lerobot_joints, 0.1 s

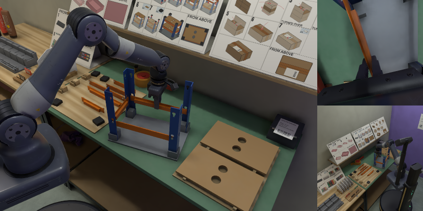R joints -4 54 66 1 60 57, 609 41 111, -1 1 -100, -80 -60 0, 12. Torso joints 541. Base. Camera 120 -721 817, 43 66 -62, 85 -53 2
{"j1.pos": -4.1, "j2.pos": 54.3, "j3.pos": 66.5, "j4.pos": 0.5, "j5.pos": 59.7, "j6.pos": 57.2, "grip.pos": 11, "t1.pos": 540.5, "forward.pos": 0.0, "left.pos": 0.0, "turn_left.pos": 0.0}

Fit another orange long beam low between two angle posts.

{"j1.pos": -4.1, "j2.pos": 54.4, "j3.pos": 66.7, "j4.pos": 0.4, "j5.pos": 59.2, "j6.pos": 57.3, "grip.pos": 0, "t1.pos": 540.5, "forward.pos": 0.0, "left.pos": -0.1, "turn_left.pos": 0.0}
